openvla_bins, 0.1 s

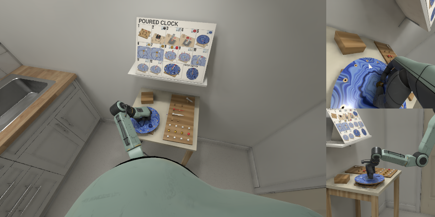R -135 76 920, 4 59 81, 89 -40 24, 11, tips 22 35 129, 23 77 130, 8 52 87, -13 48 77. Base. Head -17 53. Camera 822, 0 -61 -80

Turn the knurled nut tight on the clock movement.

128 128 128 128 109 102 24 128 128 128 128 128 128 128 128 129 128 128 128 128 128 128 128 128
